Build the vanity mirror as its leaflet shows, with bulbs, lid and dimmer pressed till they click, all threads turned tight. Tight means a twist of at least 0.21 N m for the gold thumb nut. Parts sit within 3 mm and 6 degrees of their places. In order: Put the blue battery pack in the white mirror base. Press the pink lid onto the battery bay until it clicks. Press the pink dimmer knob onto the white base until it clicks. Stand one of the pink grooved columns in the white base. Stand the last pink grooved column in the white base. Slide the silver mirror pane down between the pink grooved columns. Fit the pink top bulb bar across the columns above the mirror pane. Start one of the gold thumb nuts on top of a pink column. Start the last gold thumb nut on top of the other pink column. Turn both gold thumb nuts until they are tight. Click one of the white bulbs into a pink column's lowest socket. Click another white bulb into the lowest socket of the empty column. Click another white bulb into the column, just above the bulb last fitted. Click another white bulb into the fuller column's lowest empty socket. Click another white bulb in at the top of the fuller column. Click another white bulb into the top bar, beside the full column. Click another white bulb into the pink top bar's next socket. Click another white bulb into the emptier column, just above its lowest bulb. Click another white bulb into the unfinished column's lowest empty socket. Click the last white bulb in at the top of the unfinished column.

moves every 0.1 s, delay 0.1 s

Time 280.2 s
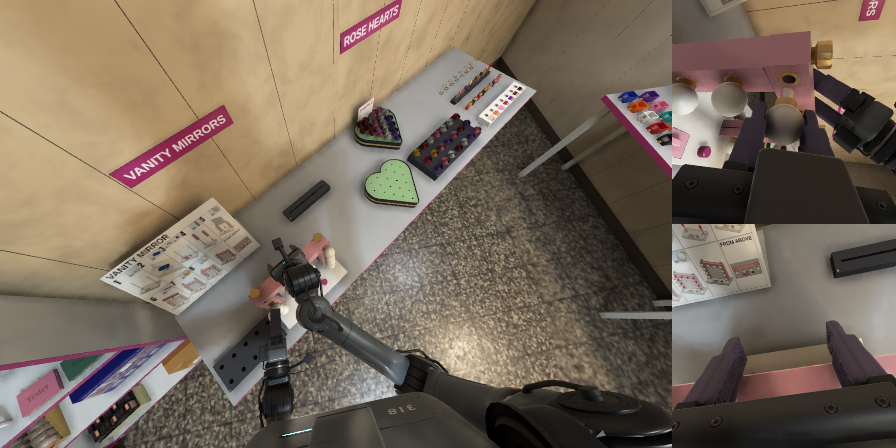C568 R456680295457578544572500570080e548650216 L454683254481520596524406524035e425627141 E490568

L499501502
L497501504
L496500505
L496500505
L496501505
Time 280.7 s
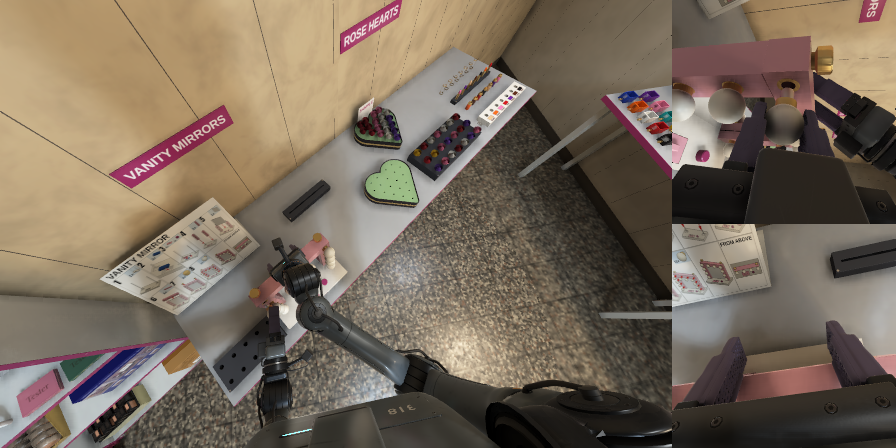C568 R456680295457578544572500570080e548650216 L452683257481520596524406524035e424628142 E490568

L496501504
L498501502
hold
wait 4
L500500498
hold
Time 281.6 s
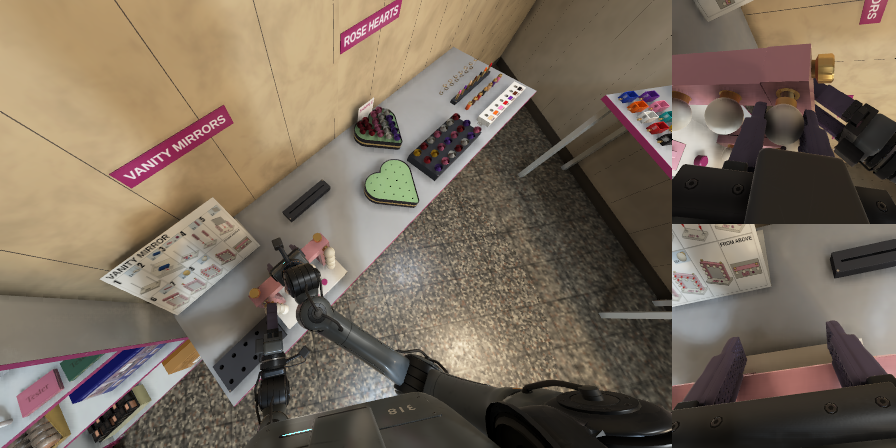C568 R456680295457578544572500570080e548650216 L451683258481520596524406524035e424628143 E490568

hold
hold
L495500506
R504505495 L488500512
R505505494 L487500512
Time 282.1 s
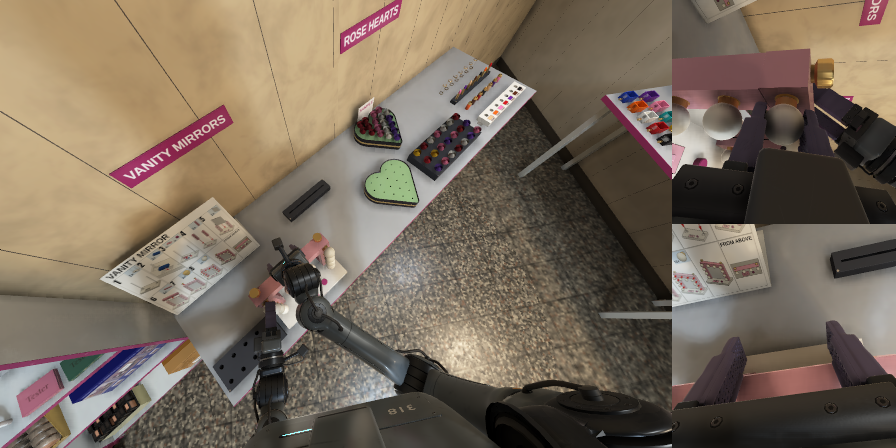C568 R456680295457578545572500569080e548649216 L450683259482520596524406524035e422628144 E490568

R506505493e502500493 L484500514
L484500515
L485500514
R505505494 L490500509
R504506494e508502505 L497500503
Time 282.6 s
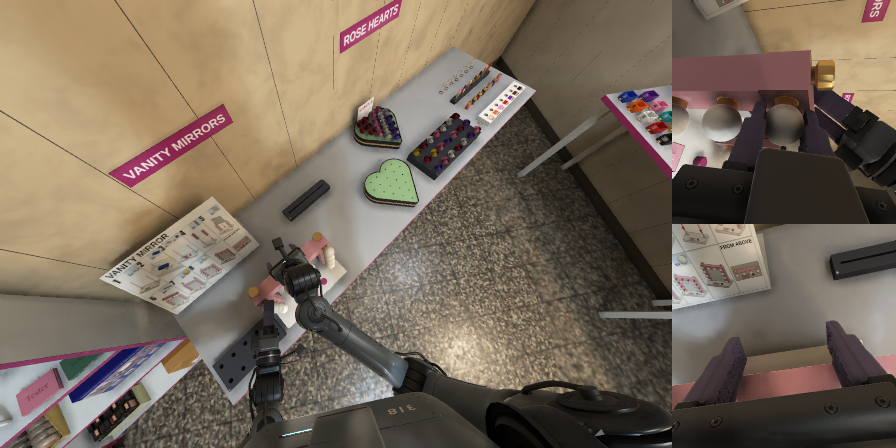C568 R456680295456578545572500569080e547649214 L449683260483521596524406524035e421628144 E490568

L501500499
R503505495 L504500496
R503505496 L505500495
hold
hold
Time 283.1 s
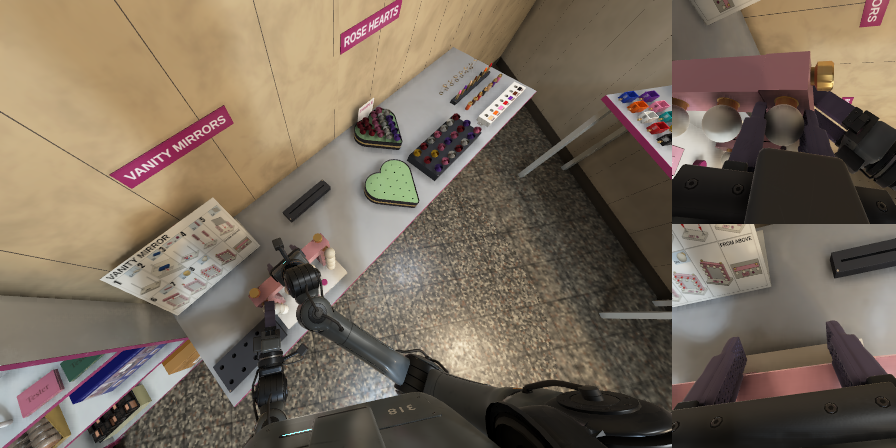C568 R456680295457579544572501569080e548650216 L449683259481520596524406524035e423629143 E490568

R503497496 L504501496500500500513
R503488496
R502482498 L504501496
R502480499501499500510
R510478498503494501500
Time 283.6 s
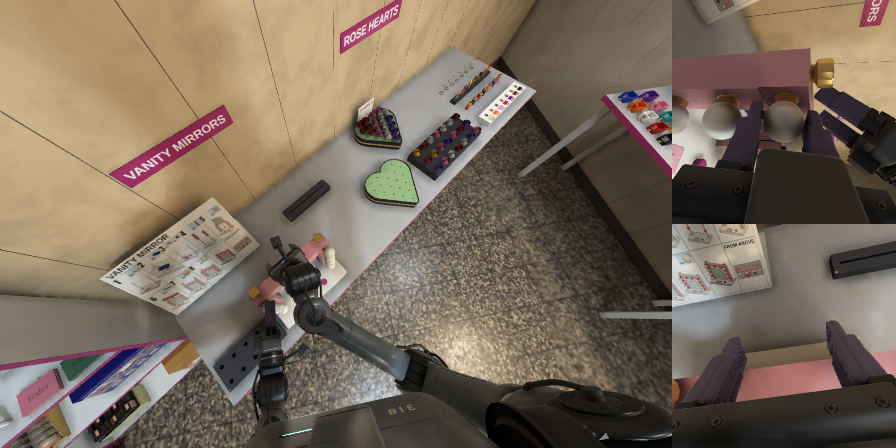C568 R457673293457579544571500570080e549650220 L450683259481520596524406525048e424628143 E490568

R517477498507489503500 L500500498
R522485493510491507500 L502498491
R523493486511497511500 L504497482
R523494483511502514500e522489434 L504496478
R524491485511505515500e519483438 L504495478500500500540
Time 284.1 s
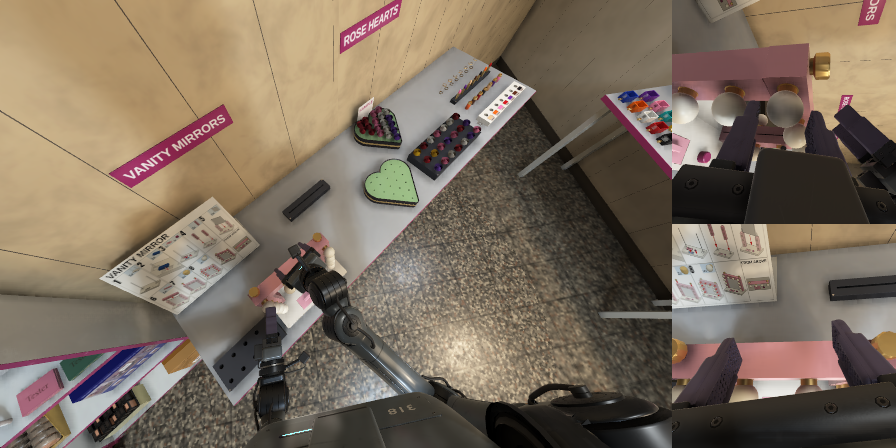C568 R468665289442563552564497576090e560648195 L451682252481520596524406525048e423625139 E490568

R524487487509507514500e520482450 L502495474501500502540
R522485489508507512500 L500494470502500503540
R514490494505504507500 L497491467501500501540e492481487
L495487466500500499540e486477487
L494485467499500498535e480479492
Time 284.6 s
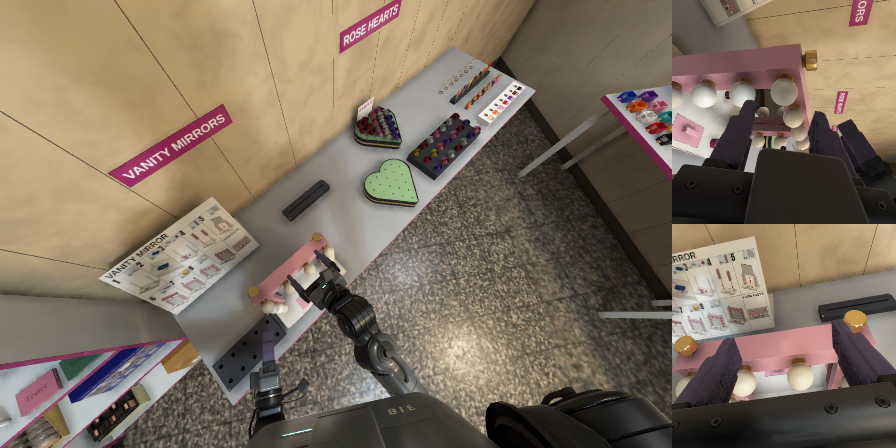C568 R477659284437546563571500570090e568642179 L451677235481519596526406524069e419615132 E490568

L495487471e478485499
L497493483e486493502
hold
hold
hold
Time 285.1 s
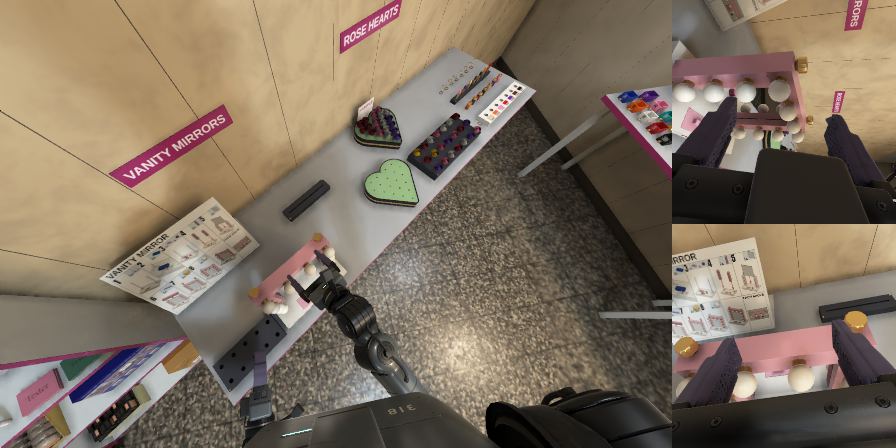C568 R477660284437546563571500570090e568642179 L450674227481520596524406524090e413611132 E490568

R500500500
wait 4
L499500501
hold
hold
hold
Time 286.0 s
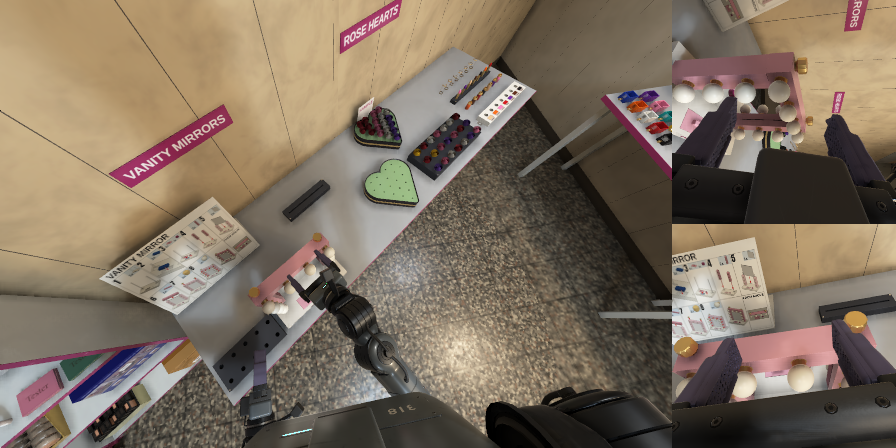C568 R477660284437546563571500570090e568642179 L449674228481520596524406524090e413611132 E490568

hold
hold
hold
hold
hold
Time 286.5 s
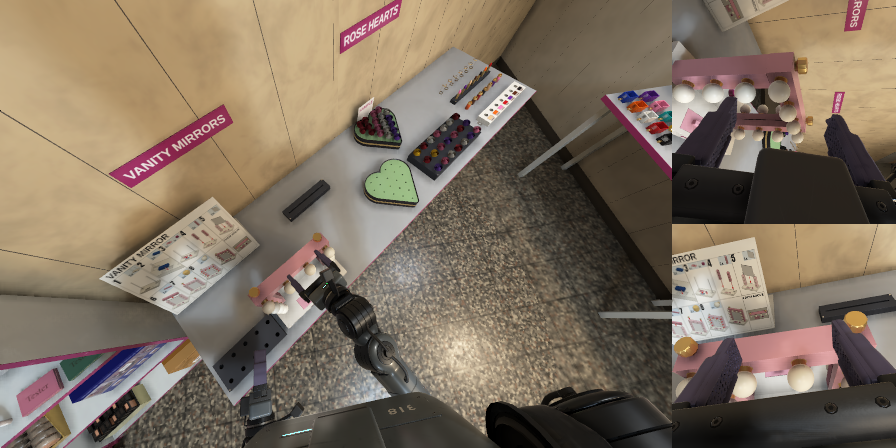C568 R477660284437546563571500570090e568642179 L449674228481520596524406524090e413611132 E490568

hold
hold
hold
hold
hold
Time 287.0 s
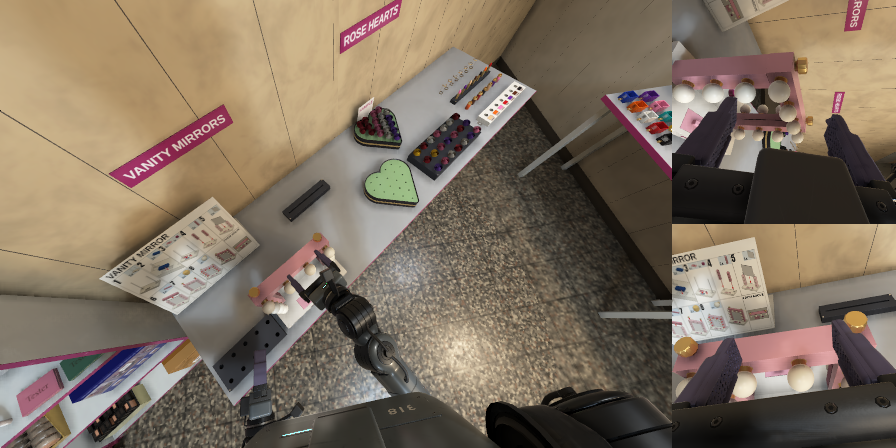C568 R477660284437546563571500570090e568642179 L449674228481520596524406524090e413611132 E490568

done
